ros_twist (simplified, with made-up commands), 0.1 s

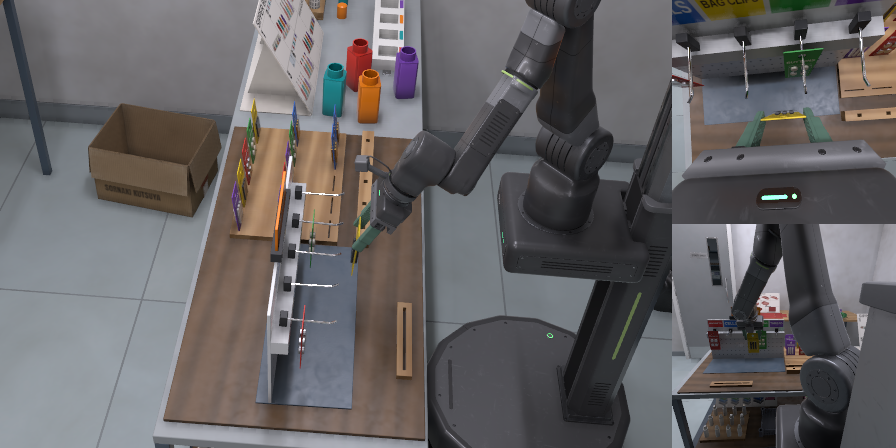R 486 245 210, 47 1 -88, 2 -100 0, 54. Base. Camera 491 1485 1375, 3 -73 -68, -100 -7 4

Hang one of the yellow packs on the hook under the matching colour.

twist: {linear: {x: 0.054, y: 0.142, z: -0.027}, angular: {x: 0.02, y: 0.24, z: 0.00}}
gripper: {position: 0.050}
cmd_vel: {linear: {x: 0.000, y: 0.000}, angular: {z: 0.00}}
